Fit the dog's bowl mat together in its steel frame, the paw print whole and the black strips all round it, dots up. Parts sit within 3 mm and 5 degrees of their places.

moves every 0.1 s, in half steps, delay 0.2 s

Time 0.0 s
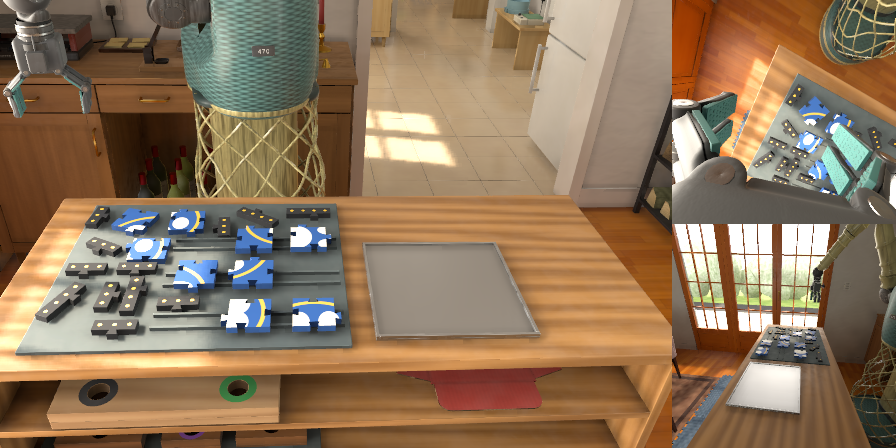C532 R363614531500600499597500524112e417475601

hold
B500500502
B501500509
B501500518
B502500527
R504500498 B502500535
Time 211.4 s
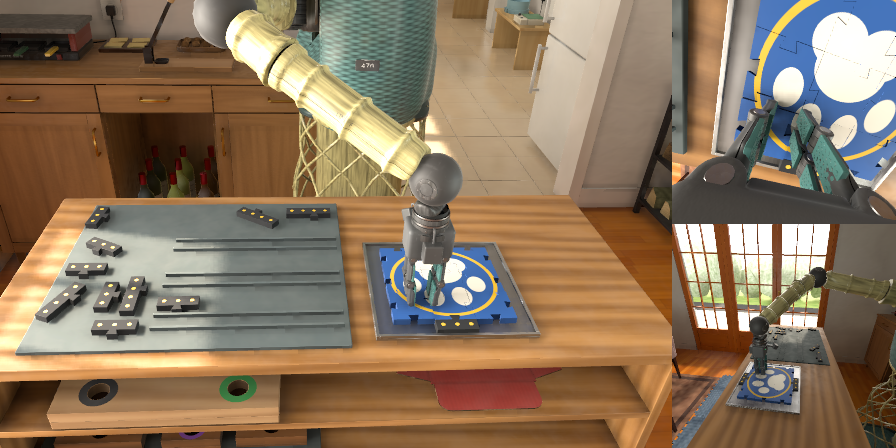C532 R544671465501600499600499505029e453565527

hold
hold
R500508500
R500498500500500500540
R502490501498500499540
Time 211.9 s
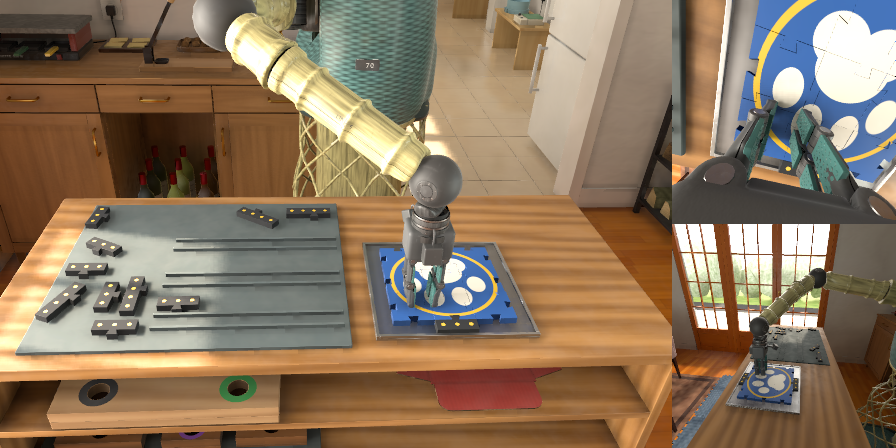C532 R544671465501600499600499505029e452566527

R502480501498500499540
R497468500500500500528
R487462500
R470464498e469482508
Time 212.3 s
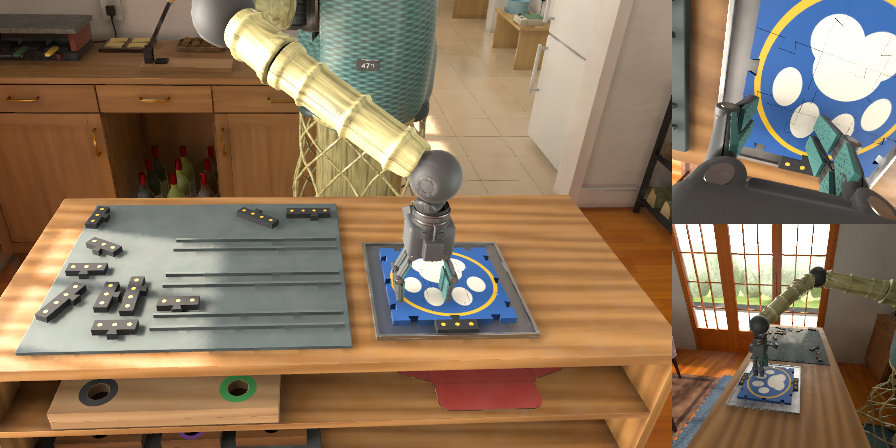C532 R544667465501600499600499505082e451563528

R450470497e454486511
R424478496e437486515
R405488498e426488519
R393496496e417494524
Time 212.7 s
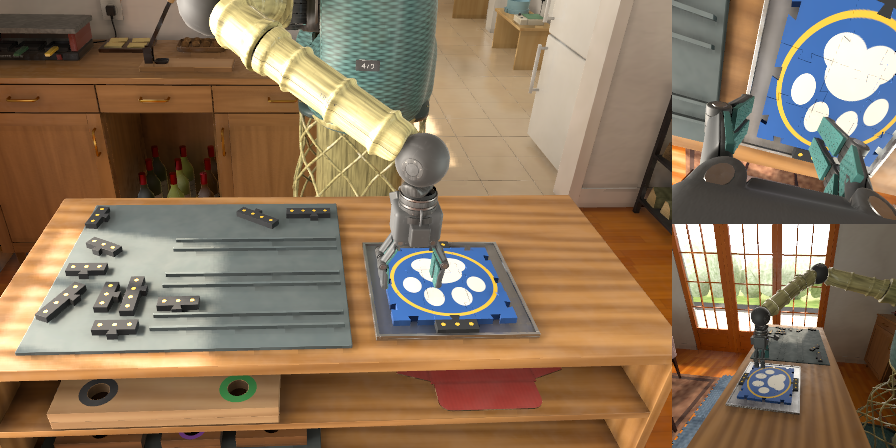C532 R533661465501600498600499505083e441559530

R389500495500498500500e417496527
R389500495e420496529
R389500495502500501500e424498530
R390498496e426502532
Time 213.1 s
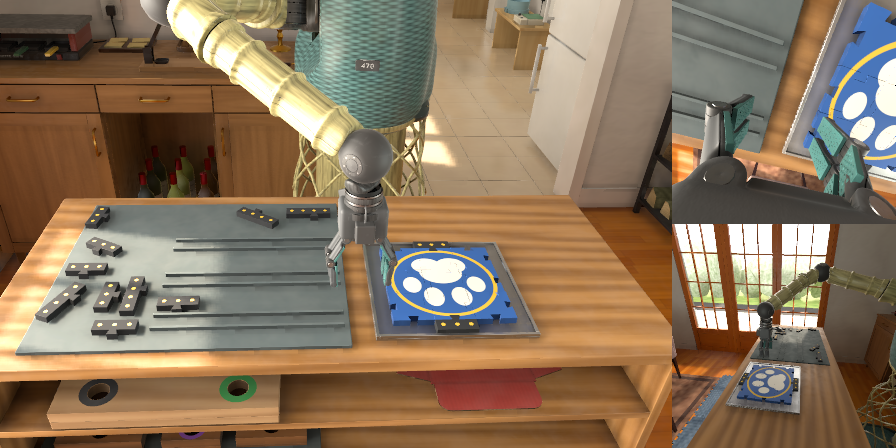C532 R509660463501600498600499506083e423558536

R389500495e426504534
R386502495e429502537
R388500496e434502538
R392500495500498500500e438506536
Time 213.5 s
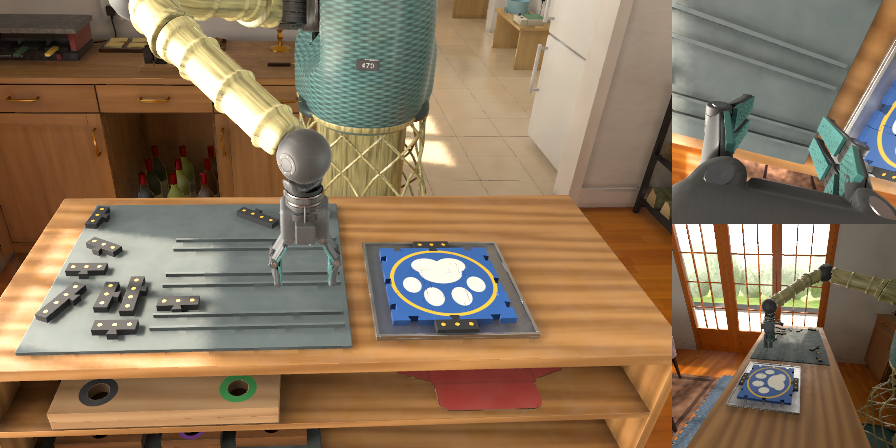C532 R484660462501600499600499506083e406558544

R395500494e443506536
R396500496e446506536
R402500495e454506532
R412502496e460508529
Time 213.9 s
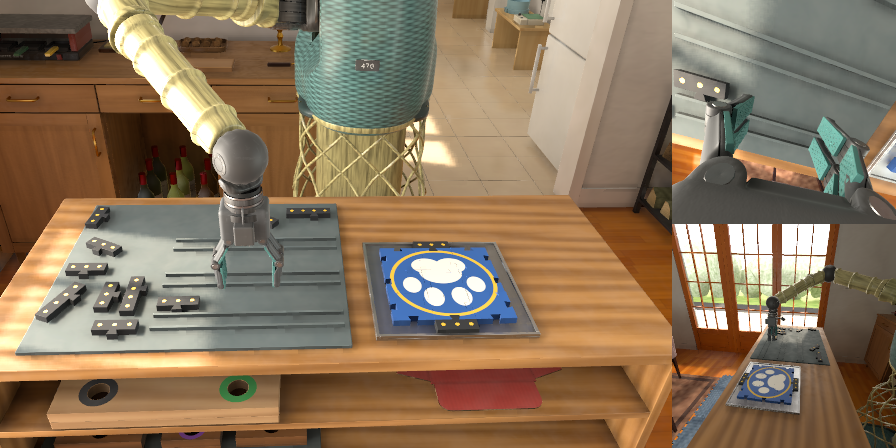C532 R460661461501600499600499507083e393560552

R422506496e465512526
R432512497e473512519
R444520497e480514514
R457522498500498503500e488518505
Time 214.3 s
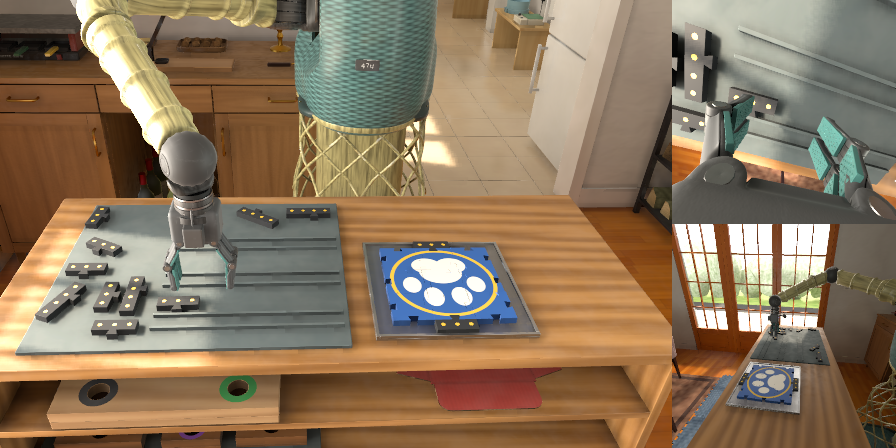C532 R441662460501600499600499507083e385562558

R467522498e490514505
R477518499500500500500
R487512500
R494506500
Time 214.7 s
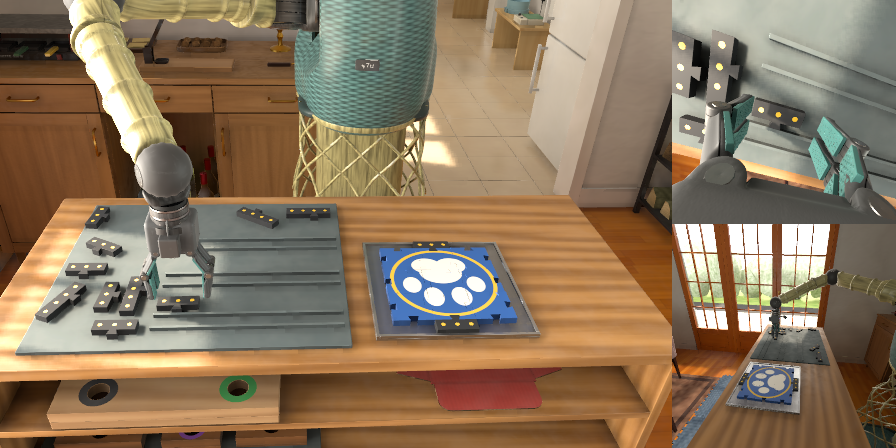C532 R433667460500600499600500507083e382565560

hold
R500500500
hold
hold
hold
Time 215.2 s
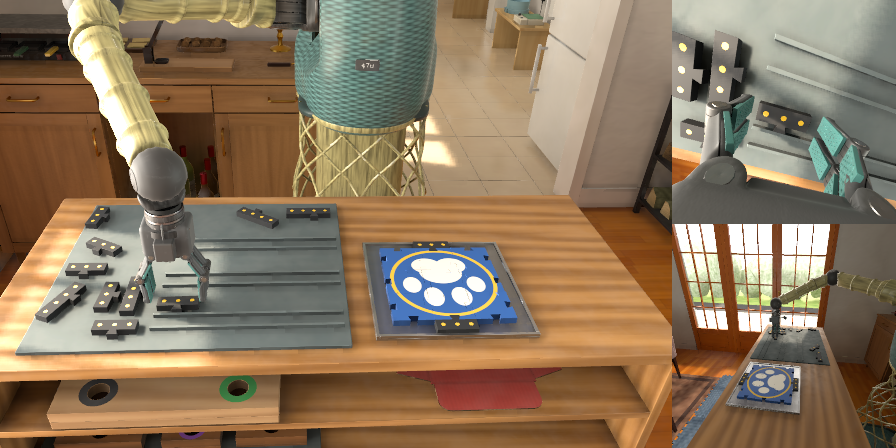C532 R432668460500600499600500507083e382566560

R502504501
R502508504499500502500
R500514503
R502516501
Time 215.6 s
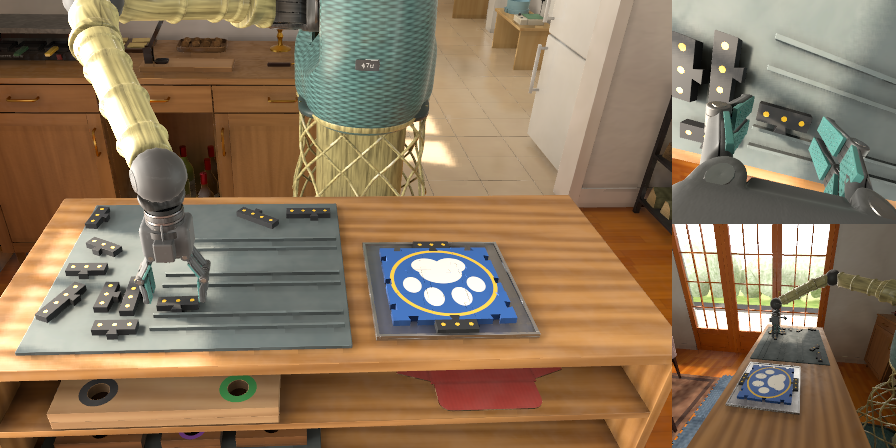C532 R432669460500600499600500507083e382566560

R502516501
R502512501
R500506500
hold
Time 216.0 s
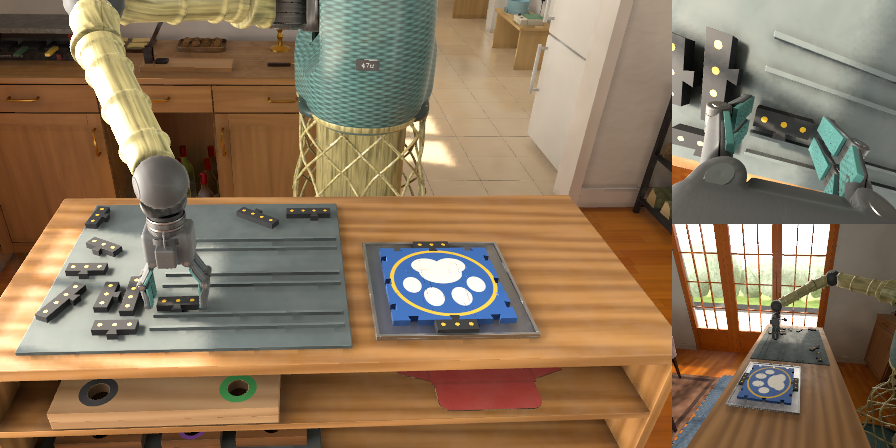C532 R432673460500600498600500507083e382567559

R502500501
R502500501500498500481
hold
hold
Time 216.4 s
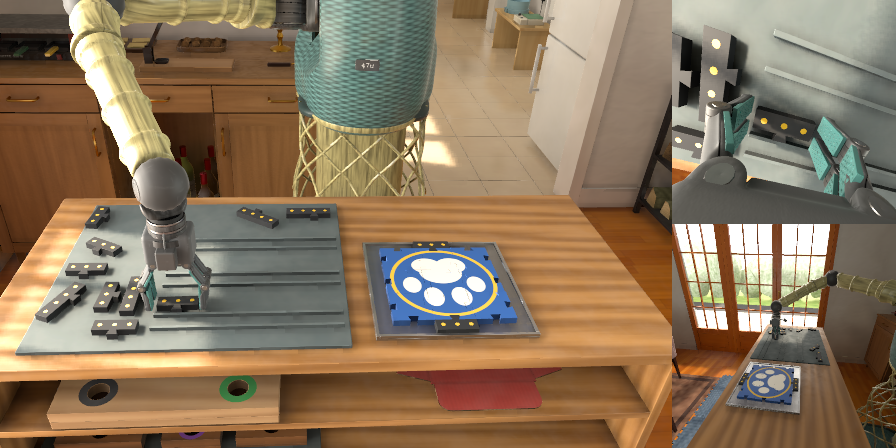C532 R432673460500600498600500508079e382567559

hold
hold
hold
R502490501
R503478500500500500490
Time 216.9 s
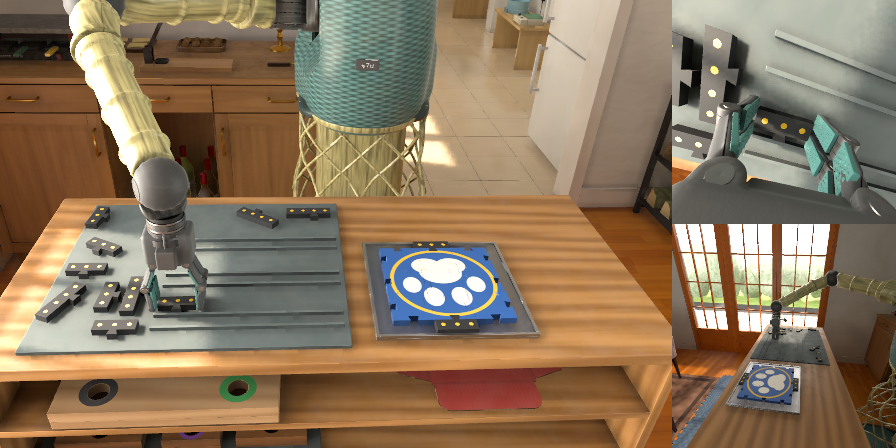C532 R432673460500600498600500508070e382567559

R504464501e495486509
R510458503e495484509
R526458509e500484503
R544466516500502500500
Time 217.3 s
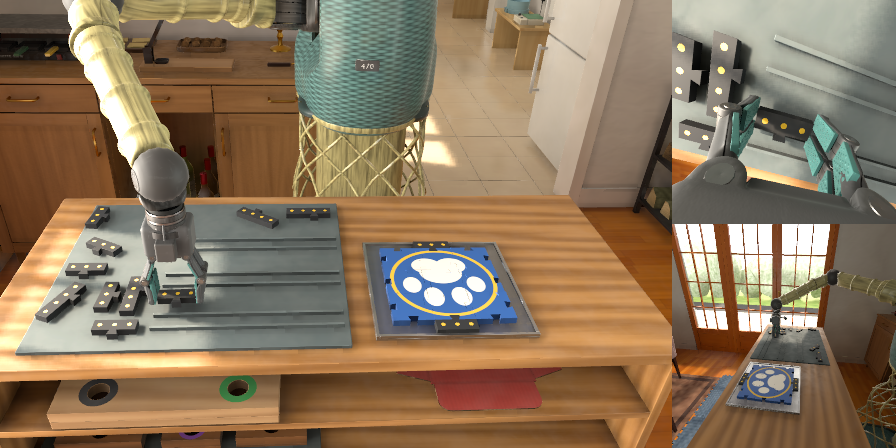C532 R433666460500600498600500508070e382564561

R569478524
R586484531e522478487
R596492535e526484482
R597496538e528488479
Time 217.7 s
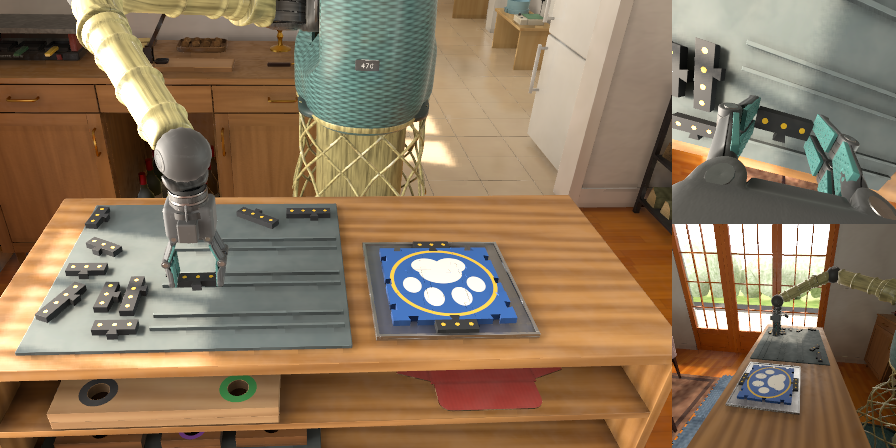C532 R447661465500600498600500507070e384559559

R598498536e534486476
R598498536e539486473
R601498536e543488471
R601500536501502498500e543492471
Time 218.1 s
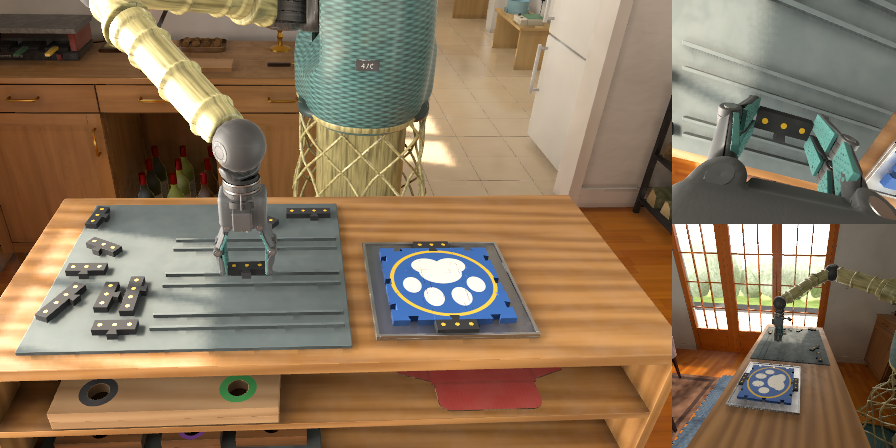C532 R469660473500600498600500507070e392556554

R599500534e547492469
R599498534e553490469
R598498536500500500500e554490470
R598498536e557490470
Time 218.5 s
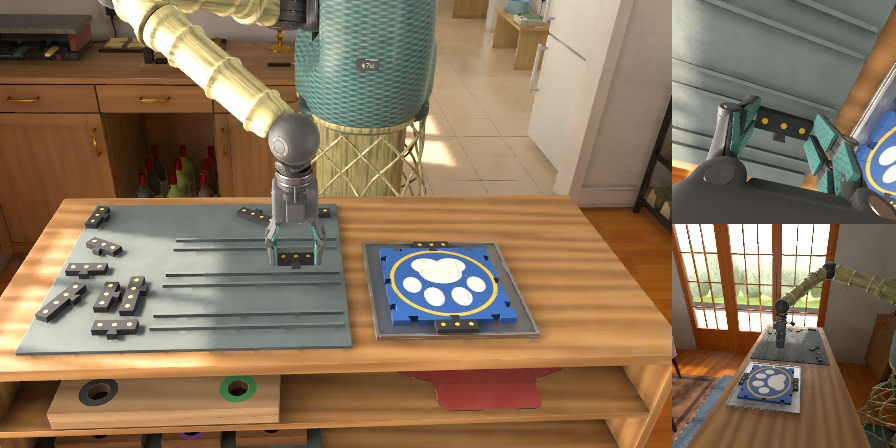C532 R491660481500600498600500506070e403554547

R600500537e560492470
R598500536e564492471
R598498536e566494472
R598498536e569498472
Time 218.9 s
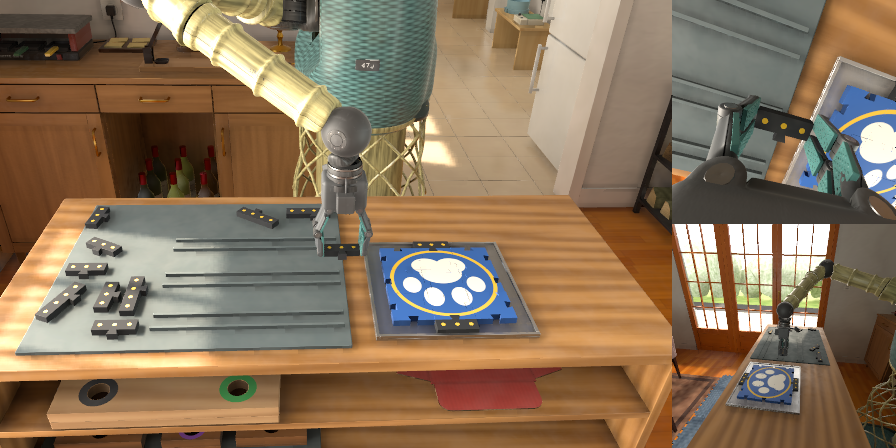C532 R513661489500600498600500506070e417551541

R598500536500502500500e573496473
R598498533e576496475
R599498534e576498478
R596500535e576500481
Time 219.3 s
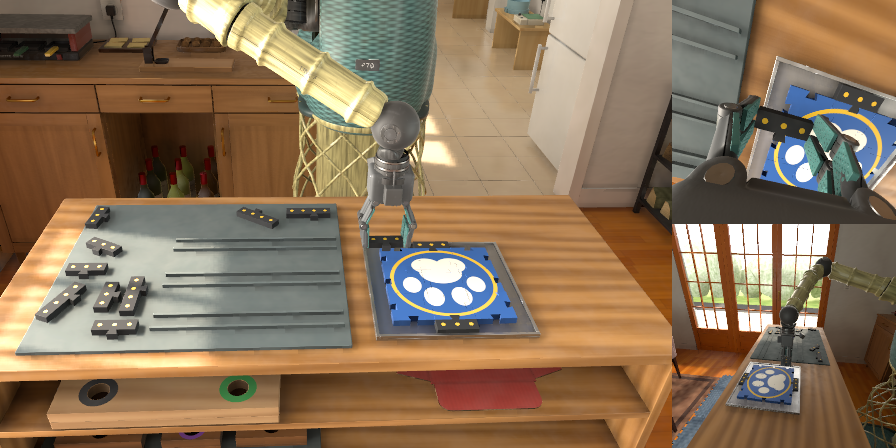C532 R534660497500600498600500505070e433550535

R592500534e574500484
R588500533e573502486
R580504529501502498500e568504487
R575508527e562508489
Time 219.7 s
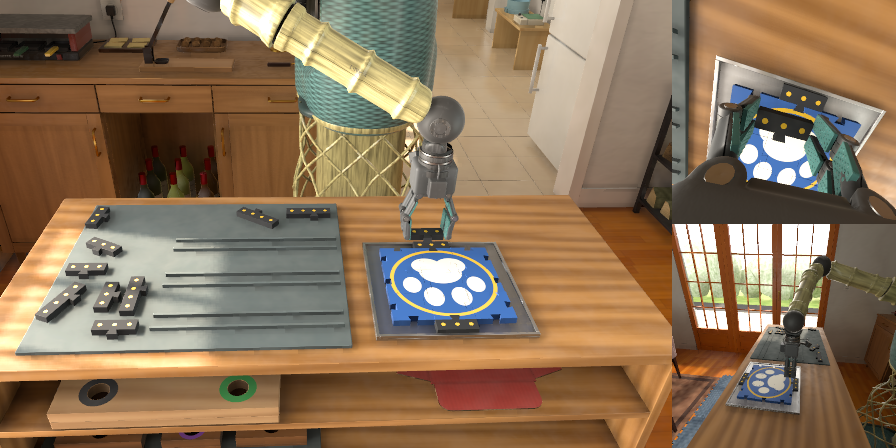C532 R555660505500600499600500505070e450550531

R563516522e555512491
R550522519498500499500e548514493
R540526515e539516494
R529526512e531518495
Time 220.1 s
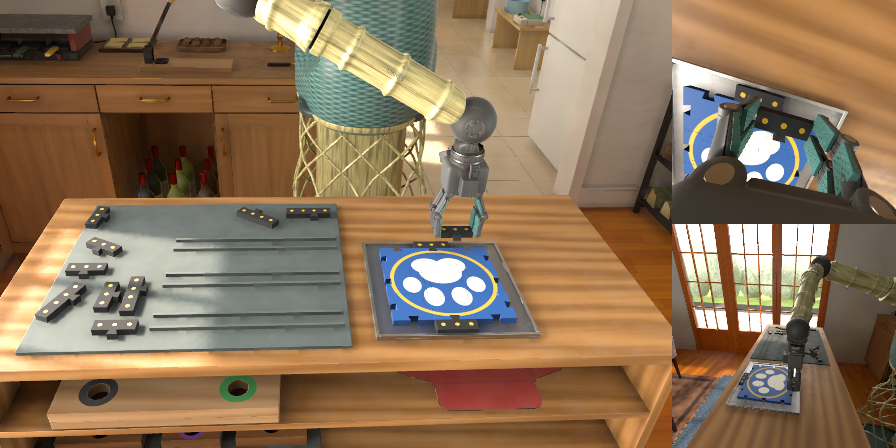C532 R569664510500600499600500504070e463553529

R520520507
R513514503
R507508504
hold
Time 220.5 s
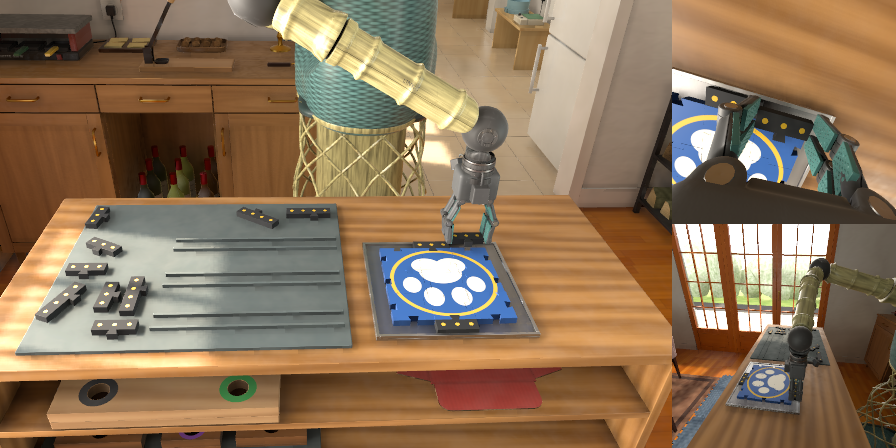C532 R574668511501600499600499504070e468556528

hold
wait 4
R500502500
R500504500498500499500
R500506500
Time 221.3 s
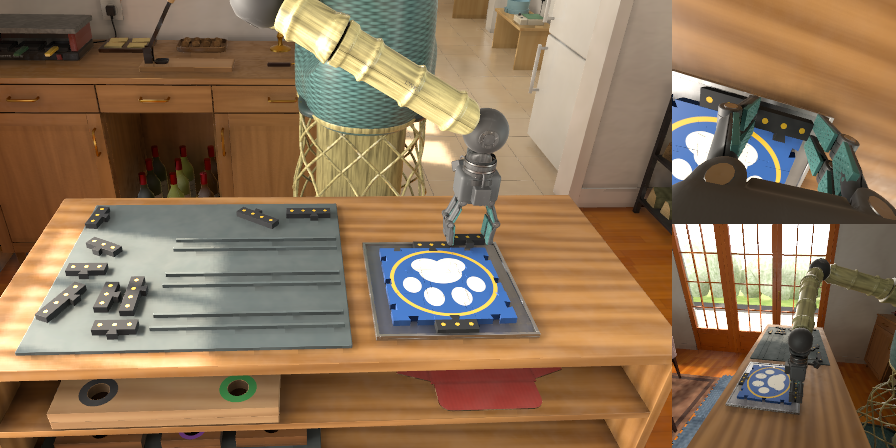C532 R575669512501600499600499504070e469556528

R500508500
R500510500
R500508500
R500506500
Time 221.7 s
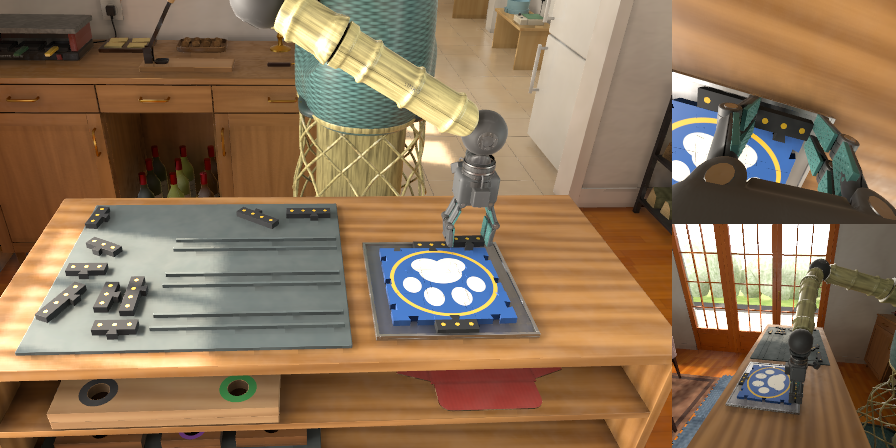C532 R575671512501600498600499504070e469556528

R500506500
R500506500
R500506500
hold
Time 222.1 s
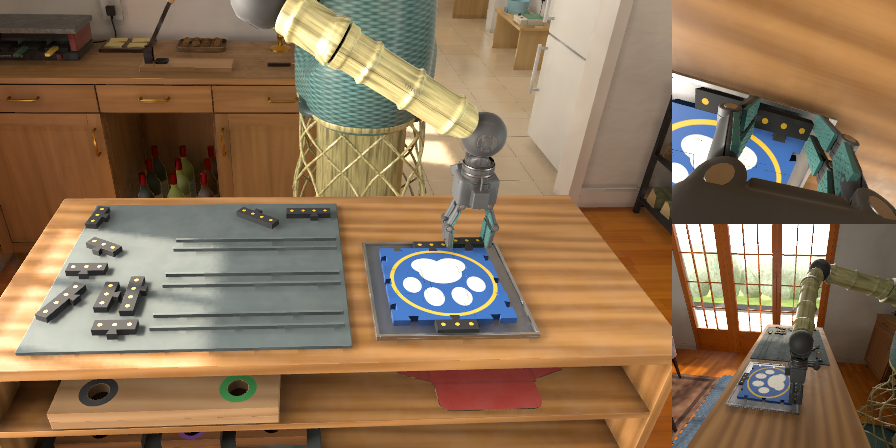C532 R574671512501600498600499504070e469556528

hold
R501502498
R501500498502500501512
hold
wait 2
